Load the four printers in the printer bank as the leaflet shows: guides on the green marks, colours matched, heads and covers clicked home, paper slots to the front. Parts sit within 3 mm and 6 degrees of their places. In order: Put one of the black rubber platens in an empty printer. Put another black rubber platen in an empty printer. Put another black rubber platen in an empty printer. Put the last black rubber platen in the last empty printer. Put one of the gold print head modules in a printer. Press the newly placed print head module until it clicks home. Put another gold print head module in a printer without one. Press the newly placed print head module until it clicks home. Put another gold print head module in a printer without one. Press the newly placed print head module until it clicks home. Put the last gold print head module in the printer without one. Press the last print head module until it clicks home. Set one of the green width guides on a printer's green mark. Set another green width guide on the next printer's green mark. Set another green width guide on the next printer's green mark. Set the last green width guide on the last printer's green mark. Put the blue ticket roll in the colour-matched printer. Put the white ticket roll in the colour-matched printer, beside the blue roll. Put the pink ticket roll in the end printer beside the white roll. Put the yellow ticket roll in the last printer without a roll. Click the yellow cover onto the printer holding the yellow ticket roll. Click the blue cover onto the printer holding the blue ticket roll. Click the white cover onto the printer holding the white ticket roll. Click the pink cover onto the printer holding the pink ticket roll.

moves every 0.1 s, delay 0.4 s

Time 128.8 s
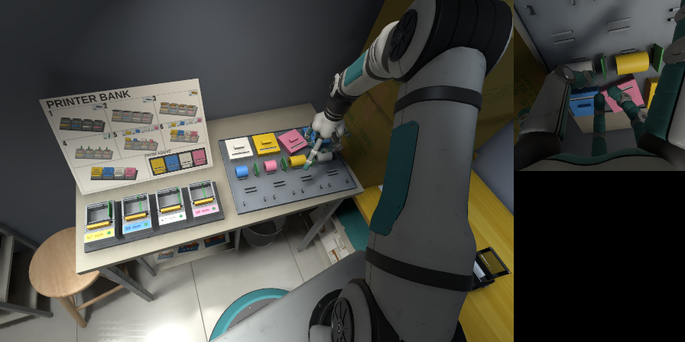C557 R574678390500600500433500574025t500479647i613464629m512516647r488517646l387464629e563542320

R500505498
R501513497
R501520497501500501500
R500523498
R500522499
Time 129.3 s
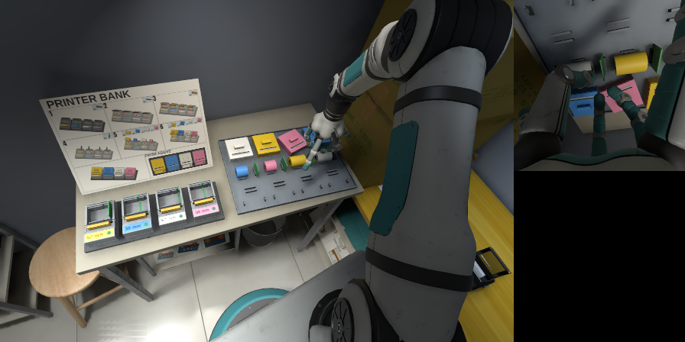C557 R574678390500600500433500574025t500479647i613464629m512516647r488517646l387464629e563542320

R500519499
R500513499
R500508498t500502500m498498499r501499500
R500503499t500505500m496495499r503496500
hold
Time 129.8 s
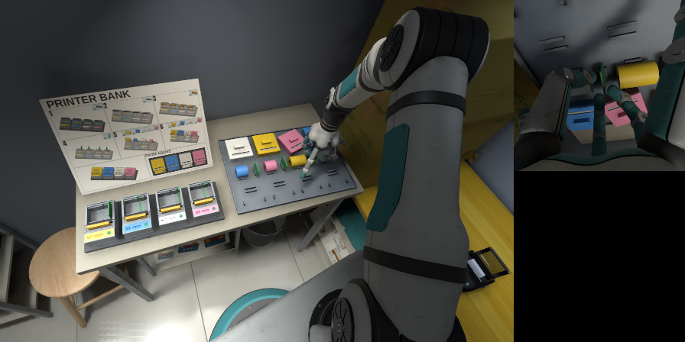C557 R574689389499600500433499574025t500479647i613464629m512516647r488517646l387464629e564548324

Rt500505500m498496500r503496500
Rt500505500m501500500r503496500
Rt500505500m501501500r504496500
Rt500505500r504496500
Rt500505500r504495499
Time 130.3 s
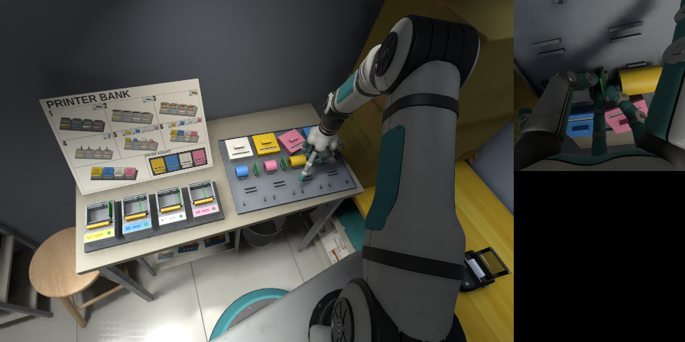C557 R574693389499600501433499574017t500484647i613464629m509513647r489514647l387464629e564551325

Rt500505500r504495499
Rt500505500r505494501
Rr505495502
Rt500502498i499500501m498498499r503498498l501500501
Rt500503497i495501504m497497498r502498495l503501503
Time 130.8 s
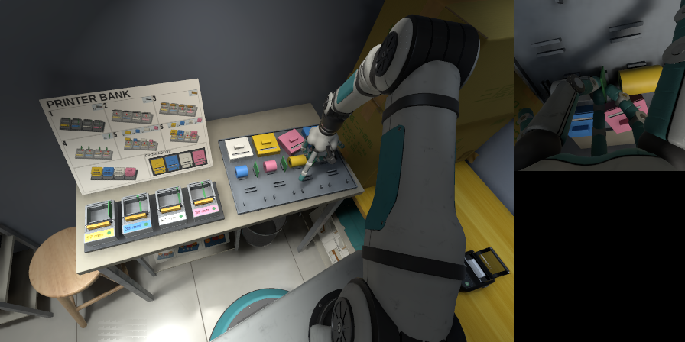C557 R574693389499600501433499574008t500492647i613464629m510513647r493508647l387464629e564551325

Rt500505497i494502505m496495498r503497494l504501504
Ri494502505r503497496l504501504
Ri495502504
Ri495501504l502501502
Ri496501503
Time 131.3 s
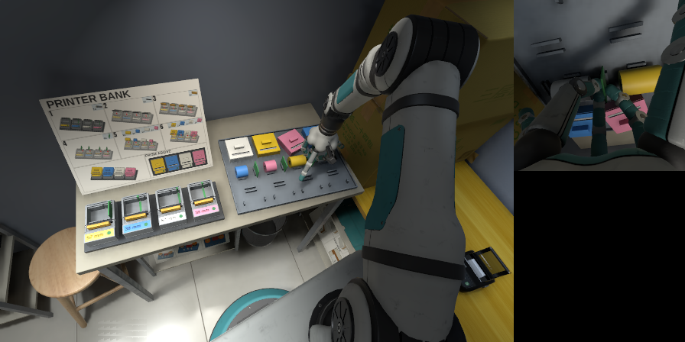C557 R574693389499600501433499574004t500494646i611464630m510513647r495506649l388464630e564551325

hold
hold
R500492499
R499484499
R497474498l501500500
R492469496
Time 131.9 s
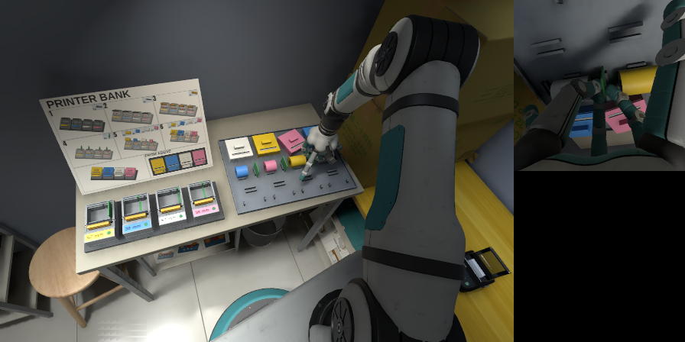C557 R574693389499600501433499574003t500495646i603467637m510512647r494507647l393465635e564551325

R477470491
R461477485l504501503
R452485482
R450491481500499500500
R450496481
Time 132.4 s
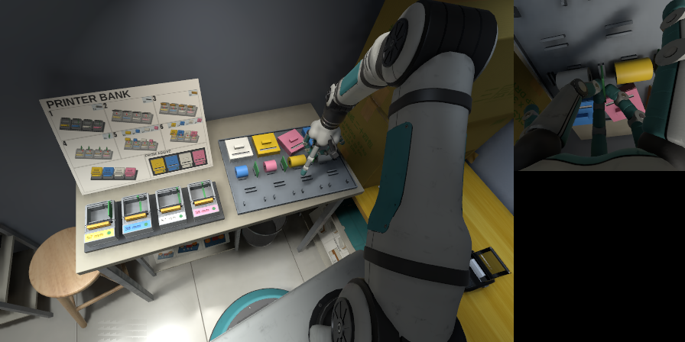C557 R572684389499600501433499574003t500496646i602467638m509512647r494507647l395466635e563544321

R450498481
R450499481
R450499481
R450499481
R450499481
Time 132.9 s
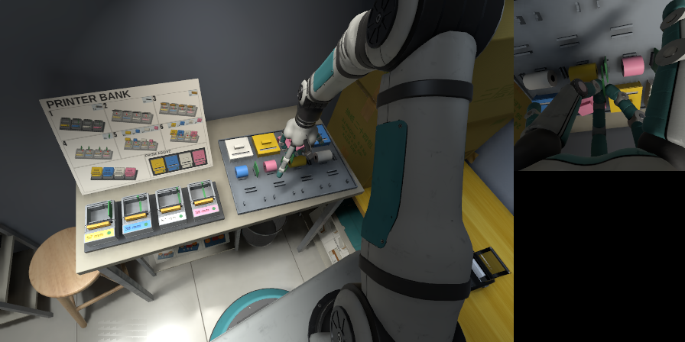C557 R548676379500600501432499574003t500496646i602467638m509512647r494507647l398467638e550534315

R450499481
R450499481499499501500
R450499481
R450499481
R450499481
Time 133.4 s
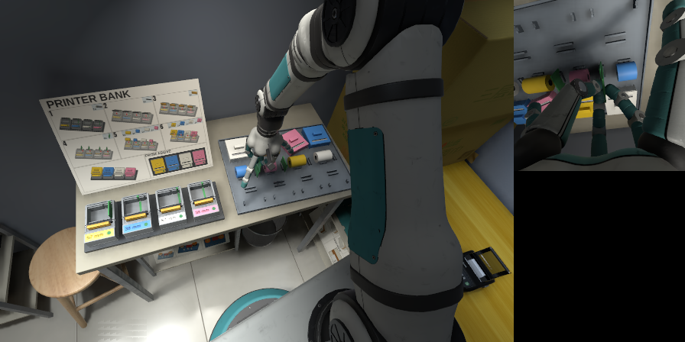C557 R521676368500600501433499574003t500496646i602467638m509512647r494507647l398467638e536530310

R451499482
R451499482
R451499481
R451499481
R451499482500499501500
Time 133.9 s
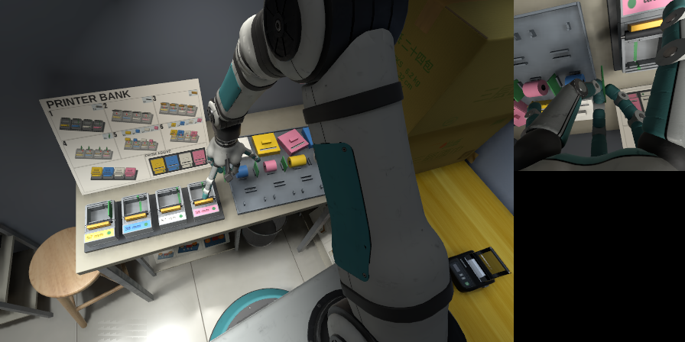C557 R494676357500600500432500573003t500496646i602467638m509512647r494507647l398467638e521530305

R450499482
R451500481
R451500482
R453500483
R459502485
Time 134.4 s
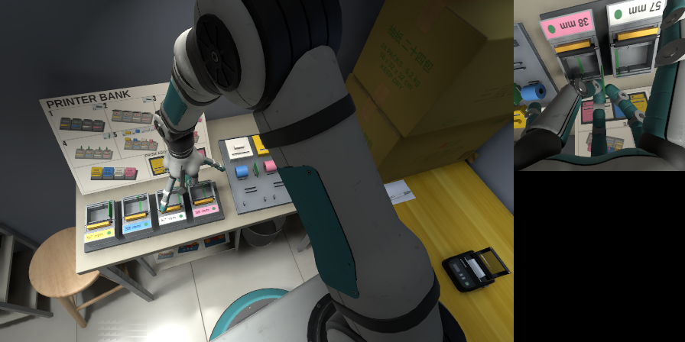C557 R469676348500600501432500573003t500496646i602467638m509512647r494507647l398467638e508533298

R468505487
R479507491
R489508495
R496505498
hold
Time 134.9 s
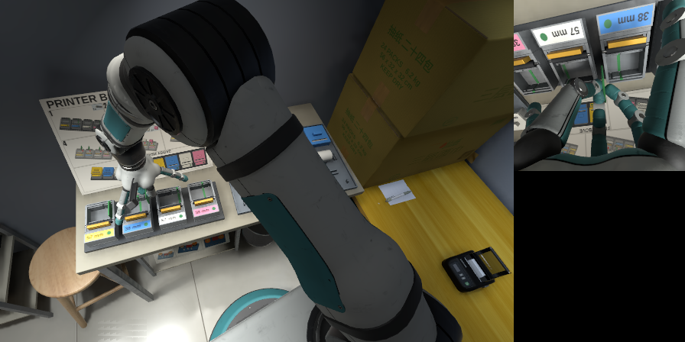C557 R441677336500600501431500573003t500496646i602467638m509512647r494507647l398467638e495539292

hold
hold
hold
hold
R503499501
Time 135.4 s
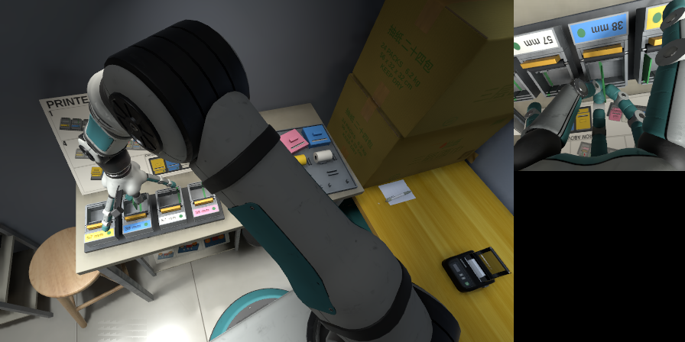C557 R434680334500600500431499573003t500496646i602467638m509512647r494507647l398467638e491543291

hold
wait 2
R502500499501496502500
R503502498502493504500
R503504499502495503500
R502505500
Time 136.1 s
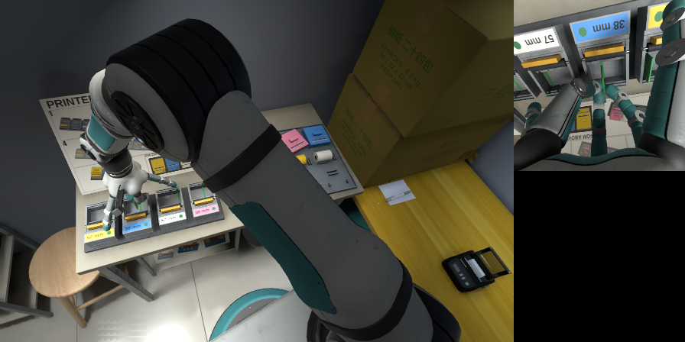C557 R435680334499600500431499573003t500496646i602467638m510512647r494507647l398467638e491543292

R501506499
R501505500
hold
R501501501
R501500501
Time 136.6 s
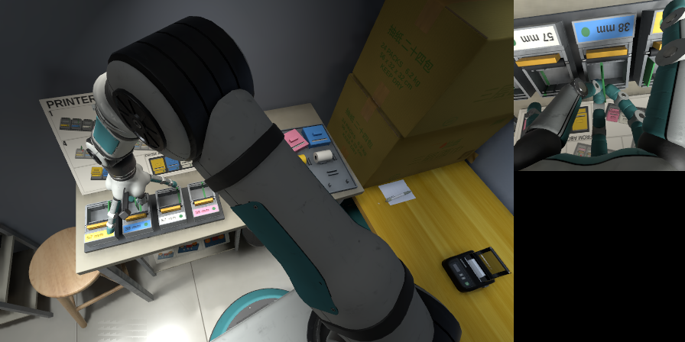C557 R435682334496600502427495568003t500496646i602467638m510512647r494507647l398467638e492543292

R501500501
R501500501
R501501500
R501502499
R501502499
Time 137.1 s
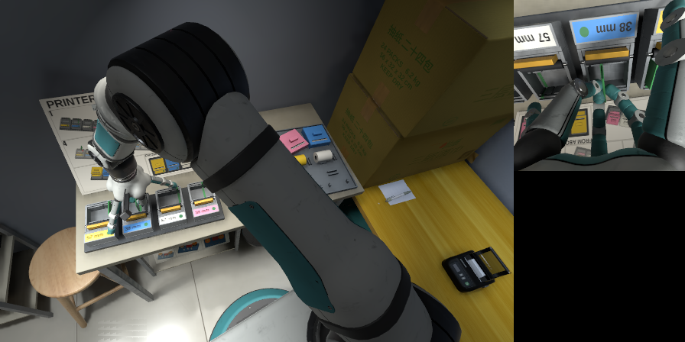C557 R435684334496600502427495568003t500496646i602467638m510512647r494507647l398467638e491544292

R502503499
R502503499
R502504498
R501503498
R501502499
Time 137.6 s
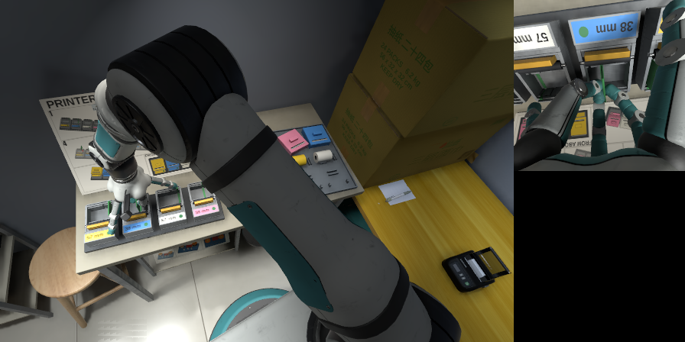C557 R435686334496600502427495568003t500496646i602467638m510512647r494507647l398467638e491545293

hold
hold
hold
Rt500501499m497498498r503497498l499500499
Rt500495500i505499497m499500499r499502499l495498496
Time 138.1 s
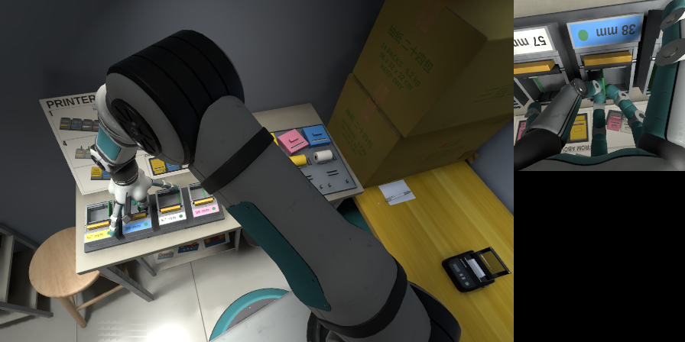C557 R435688334496600502427495568003t500496646i602467638m510512647r494507647l398467638e490547293

Rt500488500i509497493m501503499r496507499l490497492
Rt500486501i509497492m502504500r495509500l490497492
Rr495510500
Ri504499496r496506500
Rr498502500
Ri504499496
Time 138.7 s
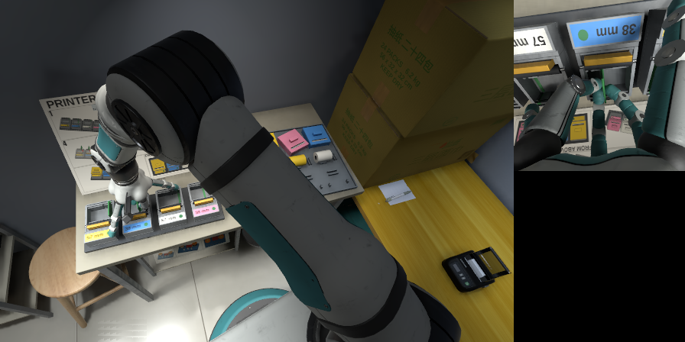C557 R435688334496600502427495568008t500491646i607465634m510513646r493508646l394465635e490547293

R502495499
R502488499i504499496r501499500
R507482502t500499500i504499496m500501500r500501500
R517478506r500501500
R530480511
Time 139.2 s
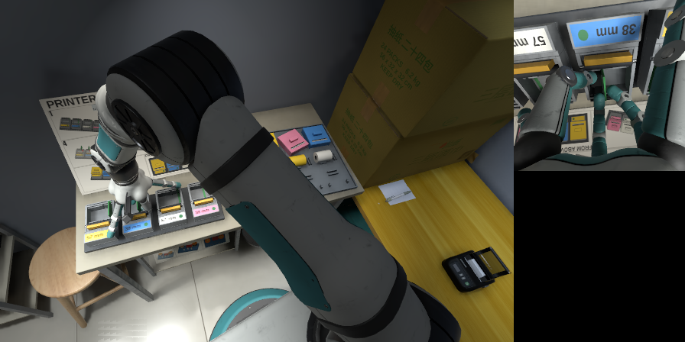C557 R435688334496600502427495568024t500481647i610464632m512516647r488516646l387463629e490547293

R542486516500501499500i504498496
R549492518
R552496519500501498500i503499497
R552498519i500500499
R552499518500501498500
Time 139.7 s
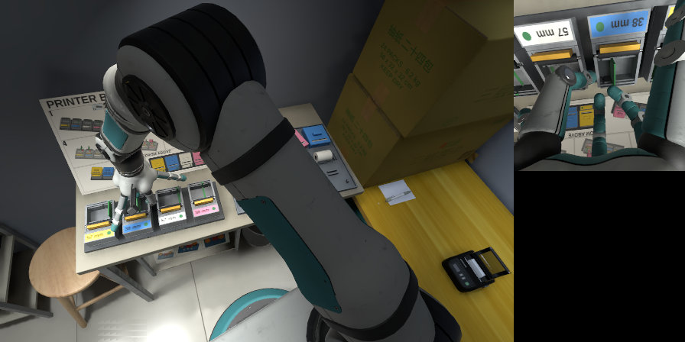C557 R441679337495600502427495568025t500480647i610465632m512517647r488517647l387463629e496539293

R552499519500501498500i501499499
R552499519500501498500i502499498
R552499519500502498500
R551499519500502498500
R552499519500501498500i501500499
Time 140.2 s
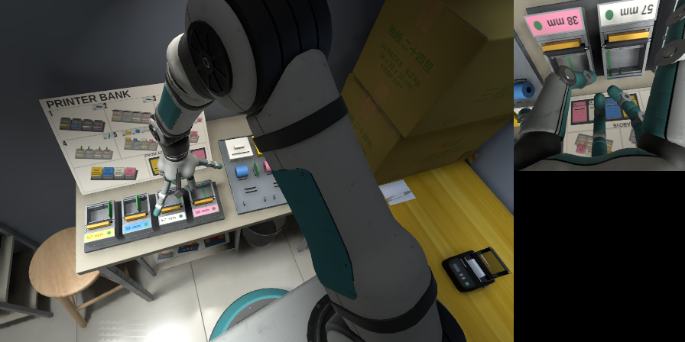C557 R468678348498600502428497569025t500480647i610464631m512517647r488517647l387463629e508533299

R552499519500501498500
R552499519500501498500
R552499519501501498500
R551499519501501498500
R551499519500501498500
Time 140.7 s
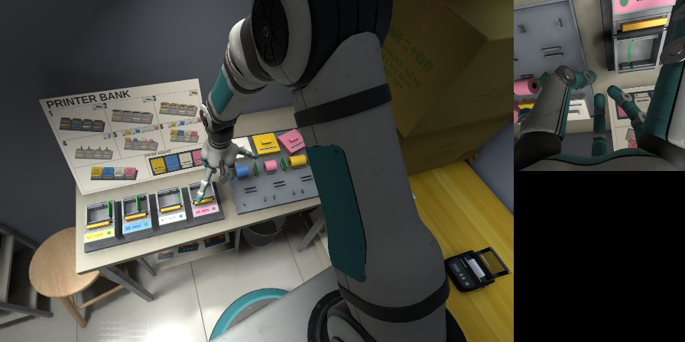C557 R495678360501600502429499571025t500480647i612463630m512517647r488517647l387463629e522531306

R551499518500501498500
R551499518501501498500
R547499517501501498500
R541500514500501498500
R531499511
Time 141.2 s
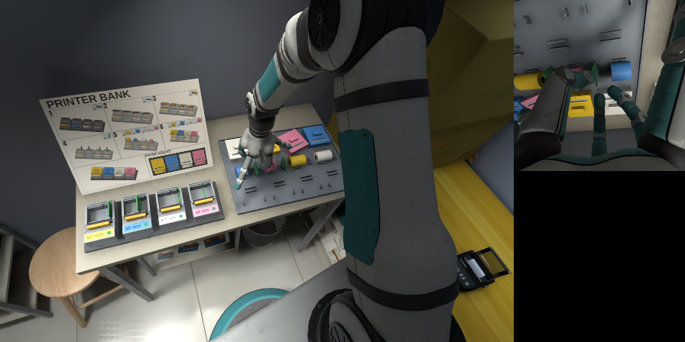C557 R523677371503600502431501572025t500480647i613463629m512517647r488517647l387463629e535532312

R522499508
R513499504
hold
hold
hold
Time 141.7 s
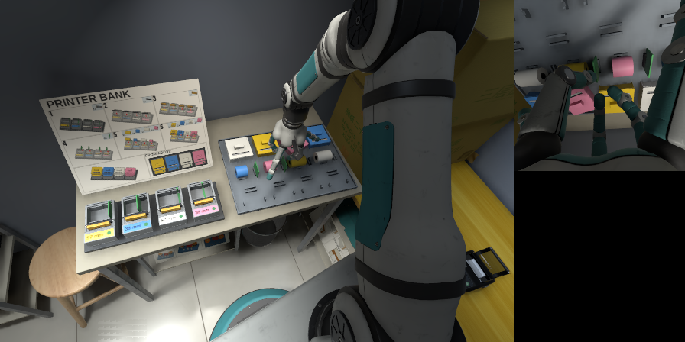C557 R546677381506600502432502573025t500480647i613463629m512517647r488517647l387463629e547535316

R500499499
hold
R500499498500501500500
R499499498
hold
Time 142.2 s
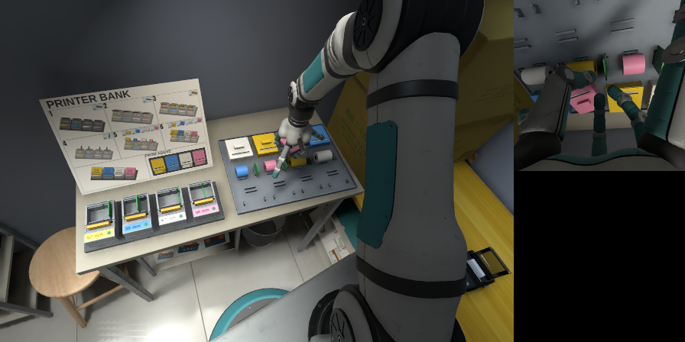C557 R549677382506600502432503573025t500480647i613463629m512517647r488517647l387463629e548536317

hold
hold
R501506500
R501514500
R500521499
R500524499
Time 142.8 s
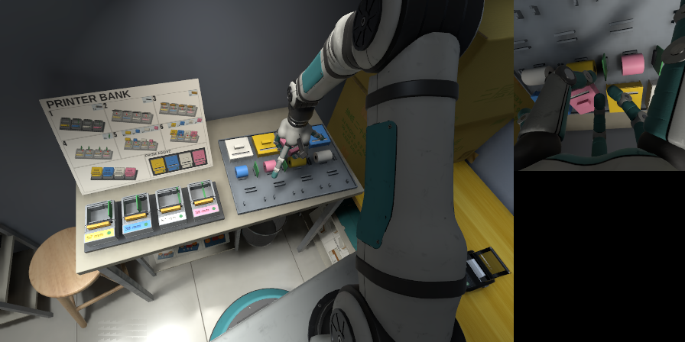C557 R549677382506600502432503574025t500480647i613463629m512517647r488517647l387463629e548536316

R500523499
R501520499
R501514499
R500508498t500502500m499498500r501499500
R500503499t500506500m497495500r503496500
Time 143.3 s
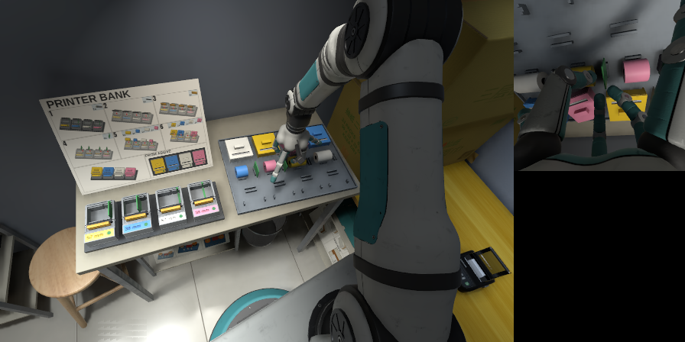C557 R549686382506600502432503574025t500480647i613463629m512517647r488517647l387463629e548541320

R500501499
Rt500506500m497495500r503496500
Rt500506500m499499500r503495500
Rt500506499m499500499
Rt500506499r504495499
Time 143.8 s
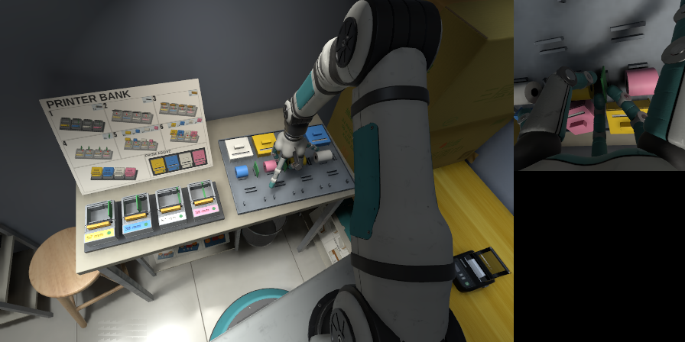C557 R549693382506600502432503574023t500481647i613463629m511516647r488517647l387463629e548546323

Rt500505500r505495499
Rt500504500r504495499
Rt500503500r505495501
Rt500501499m499499499r504495501
Rt500504498i497501503m497497498r503498497l502500501
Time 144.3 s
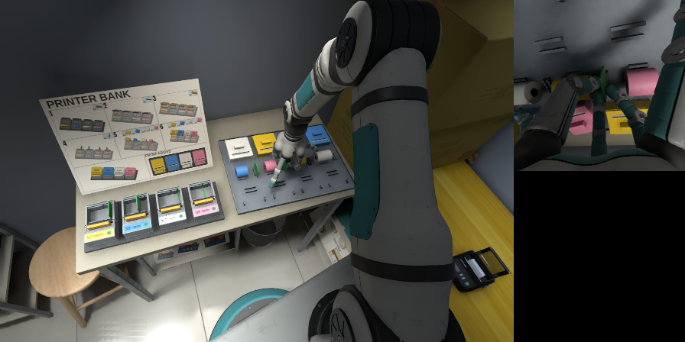C557 R549693382506600502432503574009t500491646i613463629m510513647r492510647l387463629e548546323

Ri494502505l503501503
Rt500505498i494502505m497496499r502498496l505502504
Rl506502505
Ri495502504
Rm497497498l505502504
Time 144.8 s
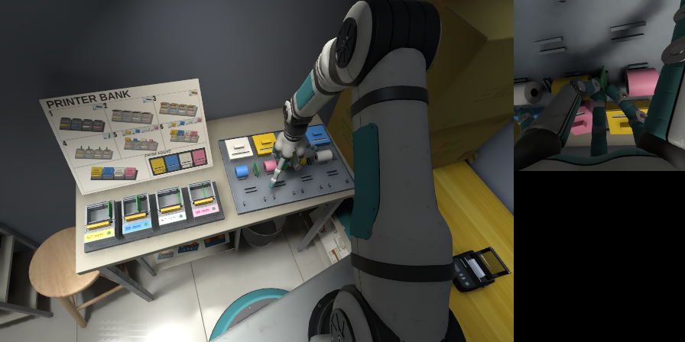C557 R549693382506600502432503574004t500494647i612463630m510513647r495505649l388464630e548546323

Rt500503498i496501503
Rl503501502
hold
hold
R500492499
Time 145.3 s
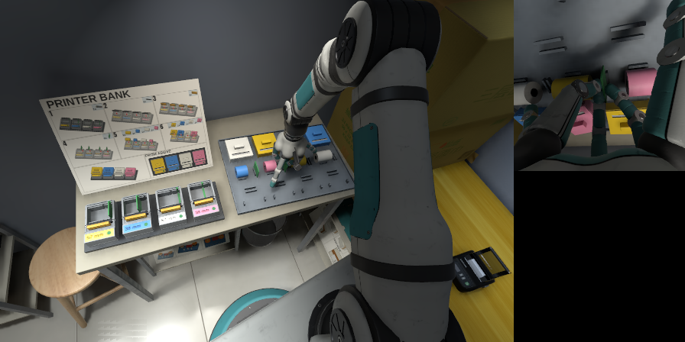C557 R549693382506600502432503574003t500496647i604466636m510512647r494507647l395466636e548546323

R500484499
R497474498
R491468495
R476470489
R461478482500500501500
R452486479
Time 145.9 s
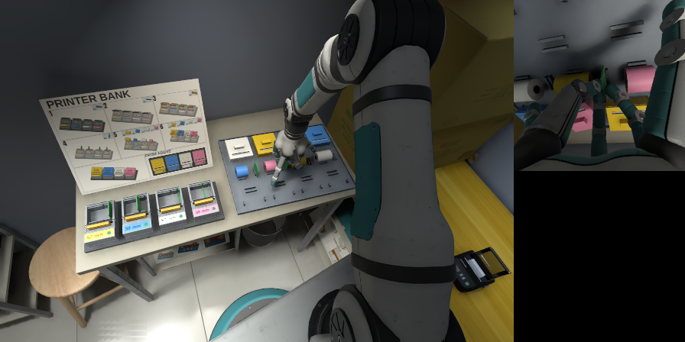C557 R549690382506600502432503574003t500496646i602467638m510512647r494507647l398467638e548544322

R450492479499500501500
R449496479
R450498478499500502500
R450499478
R450499478500499502500
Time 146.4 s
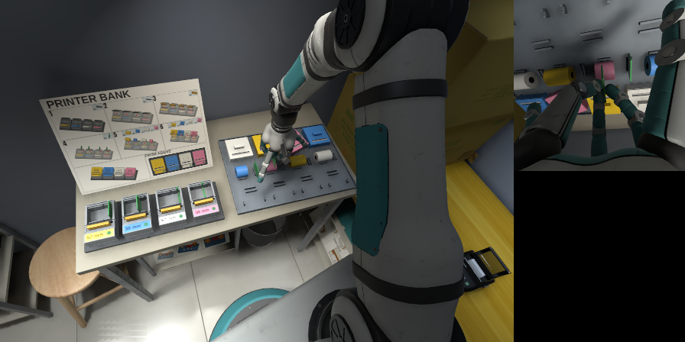C557 R536678376506600503432502574003t500496646i602467638m510512647r494507647l398467638e540533313

R450499478500499502500
R451499478499500502500
R451500479499500502500
R450500479
R450500478500499502500
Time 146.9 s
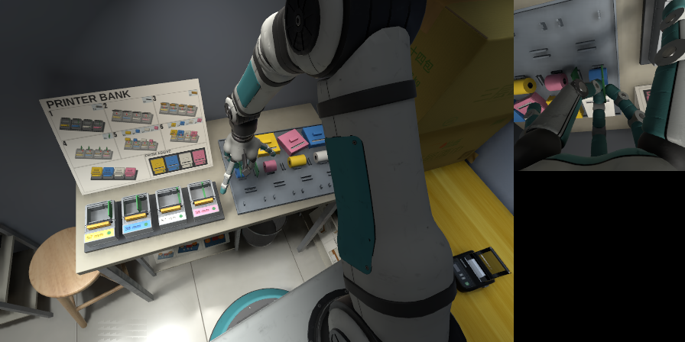C557 R506676363504600502432501573003t500496646i602467638m510512647r494507647l398467638e526530307

R452500479
R459502482499500502500
R467504485
R478507490
R488508495
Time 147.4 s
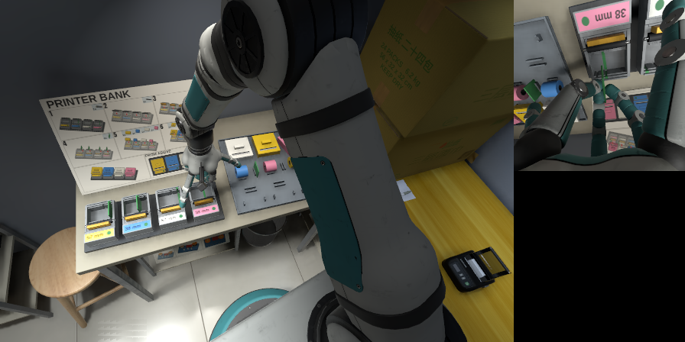C557 R479677350502600501432500573003t500496646i602467638m510512647r494507647l398467638e513531301

R496506498
R500501499500499501500
hold
hold
hold
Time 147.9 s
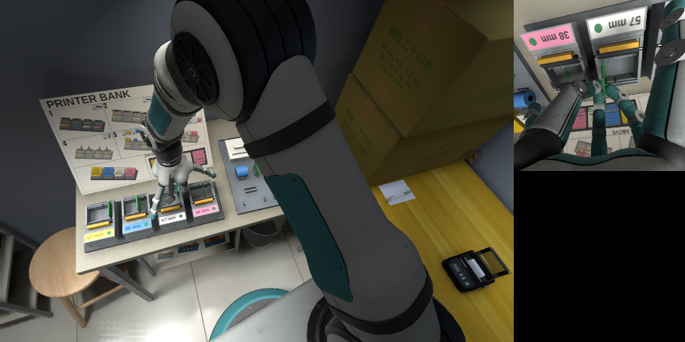C557 R463680343501600500432500573003t500496646i602467638m510512647r494507647l398467638e504535298

hold
R502499500
R503499500
hold
hold
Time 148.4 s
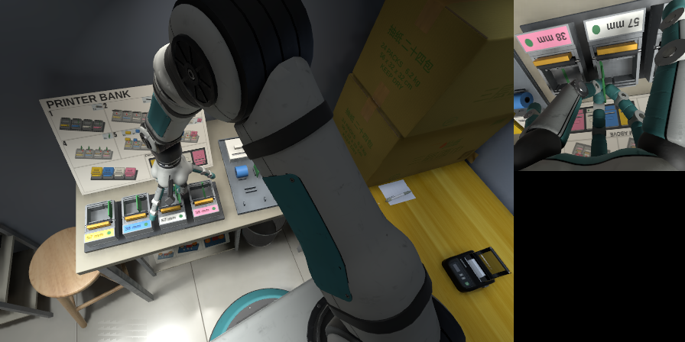C557 R462680343500600500431500572003t500496646i602467638m510512647r494507647l398467638e504536298

R501499500
hold
R502500499501499502500
R502502499502495504500
R502504499502494504500
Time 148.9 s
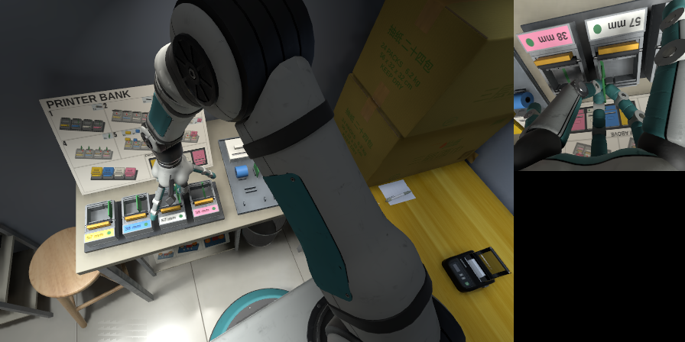C557 R463680343500600500431500572003t500496646i602467638m510512647r494507647l398467638e504536298

R502506499
R502506499
R501505500
R501503500
R501501501
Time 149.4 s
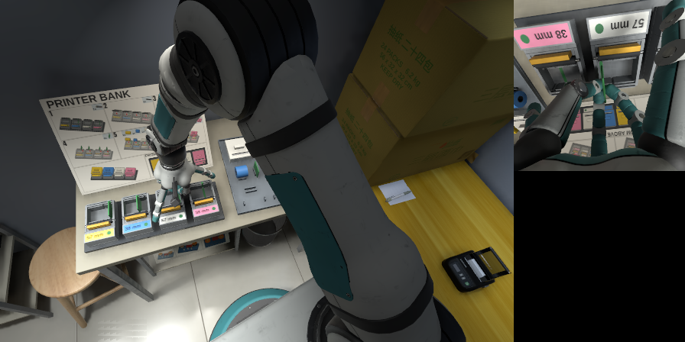C557 R463682343496600502427495568003t500496646i602467638m510512647r494507647l398467638e505535298

R501500501
R501500501
R501500501
R501501501
R501502500
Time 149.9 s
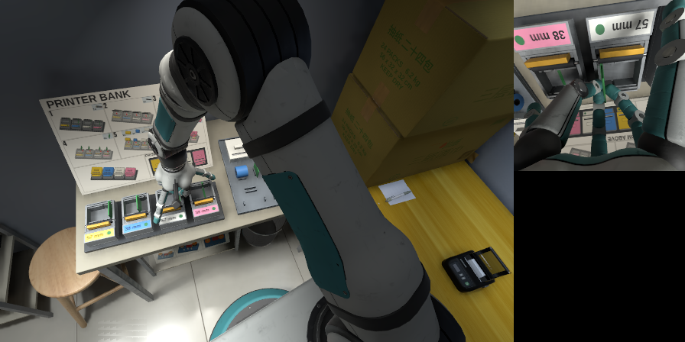C557 R463684343496600502427495568003t500496646i602467638m510512647r494507647l398467638e504537299

R501502499
R501503499
R501504498
R502504498
R502504498
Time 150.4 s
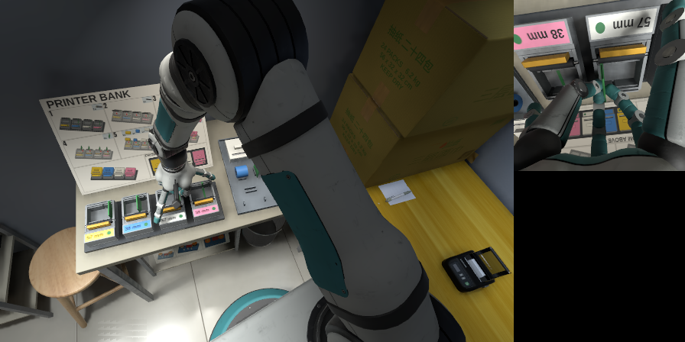C557 R463685344496600502427495568003t500496646i602467638m510512647r494507647l398467638e504538300

R502503499
hold
hold
hold
hold
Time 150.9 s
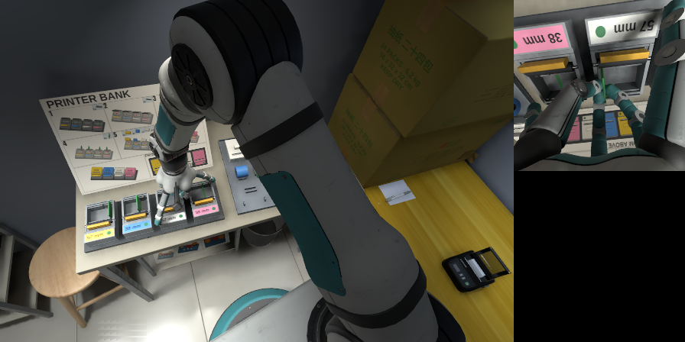C557 R463688343496600502427495568003t500496646i602467638m510512647r494507647l398467638e503539301

hold
Rt500500499i501500499m498498498r502499498l499499499
Rt500493500i506498496m500501499r498503499l494498496
Rt500487500i510497492m501503499r495508499l491497493
Rt500487501i509497493m502504500r495509500l491497493
Rt500490501r495509501
Rt500493501r498504501
hold
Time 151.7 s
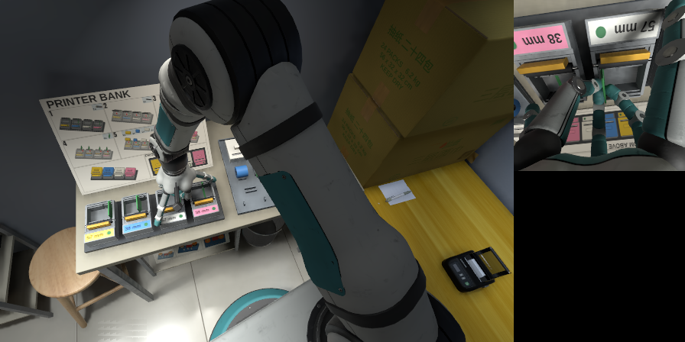C557 R463688343496600502427495568007t500492646i606465635m510513646r493507646l394465635e503540301

Rt500499500
R501494500t500501500
R501488500m499500500r501499500
R508482503500496500500t500504500m497497500r503496500
R518478507500491500500t500505500m497496500r503495500
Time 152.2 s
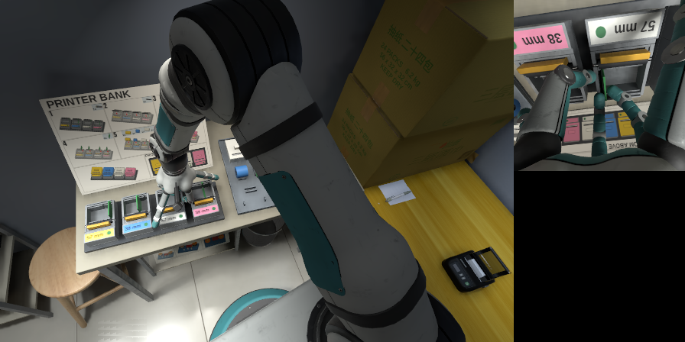C557 R463688343496600502427495568025t500479647i613463629m512516647r488516647l387463629e503540301

R528481513500487500500t500506500m497496500r503495500
R535487517500484499500t500502499m499498499r501498499
R537493518500483499500t500504498i497501503m498497498r503497498l503501503
R537497517501482499500t500502500i500501500m499498500r501499500l500500499
R535498517501482498500t500502499i499500501m499498499r501498499l501500501
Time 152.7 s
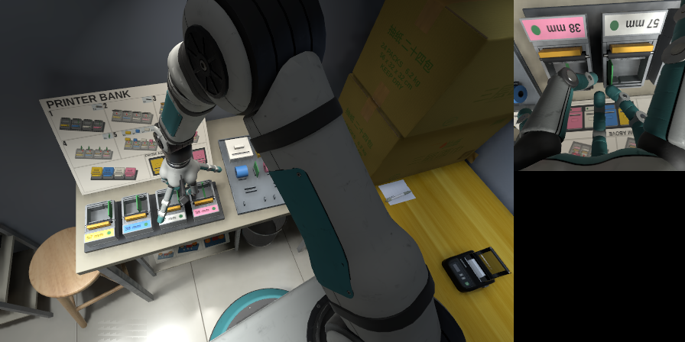C557 R466682345496600502423495563018t500482647i613463629m510514647r490513647l387463629e507535299

R534498517501482498500t500501499i497501503r501498499l502501502
R534499516500482499500t500500501i501499499m500500501r500501500l497499497
R534499516500482499500m500500501l497499497
R534499516501483499500
R535500516501483498500
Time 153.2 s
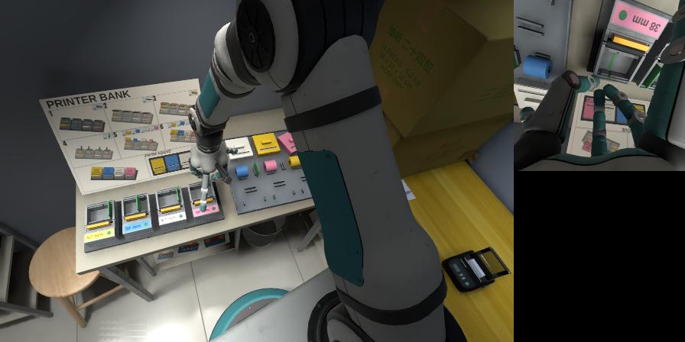C557 R486678356497600501405497532009t500488646i612464630m508510646r493510646l390464632e517532304

R536500516500482498500i501500499
R537499517500482499500
R536499518500484499500
R534499516500486499500
R527499512500489499500
